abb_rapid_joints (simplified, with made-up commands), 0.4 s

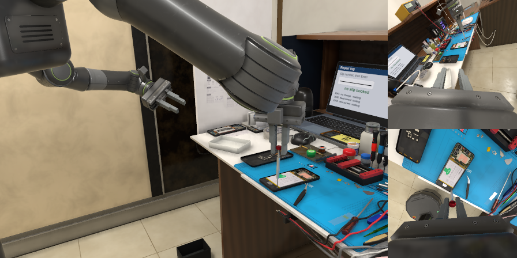R joints -6 57 96 56 -87 -166, 363 -529 119, 0 0 -100, -18 -98 0, 15. L joints 48 -13 32 66 -76 -132, 563 -173 169, -18 -91 -37, -77 37 -53, 30. Torso joints 829. Camera -392 -607 428, 88 35 -31, 35 -93 -7
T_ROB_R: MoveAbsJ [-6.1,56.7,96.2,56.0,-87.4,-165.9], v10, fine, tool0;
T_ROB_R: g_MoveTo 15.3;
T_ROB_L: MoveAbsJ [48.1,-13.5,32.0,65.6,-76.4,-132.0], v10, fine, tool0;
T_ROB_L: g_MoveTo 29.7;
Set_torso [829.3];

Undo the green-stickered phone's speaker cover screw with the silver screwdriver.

T_ROB_R: MoveAbsJ [-6.2,57.6,96.9,57.0,-87.7,-159.1], v20, fine, tool0;
T_ROB_R: g_MoveTo 0.0;
T_ROB_L: MoveAbsJ [48.1,-13.5,32.2,65.5,-76.5,-131.9], v10, fine, tool0;
